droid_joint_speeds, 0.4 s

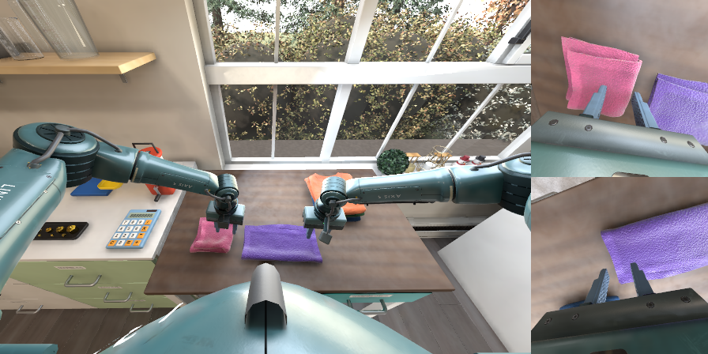R joints 85 40 -115 106 -103 63 -107, 406 -166 845, 0 2 -100, 5 100 2, 39. L joints 90 22 -126 93 -95 62 71, 436 136 827, -1 15 -99, -5 -99 -14, 45. Torso joints 446. Base. Head 0 43. Camera 112 0 1379, 73 0 -68, 0 -100 0

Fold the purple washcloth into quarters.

[-0.22, -0.12, -0.05, -0.25, -0.13, -0.17, -0.03, 0.65, -0.14, -0.06, -0.03, -0.13, -0.08, -0.08, 0.01, 0.59, 0.000, 0.000, 0.000, 0.000, 0.00, 0.00]
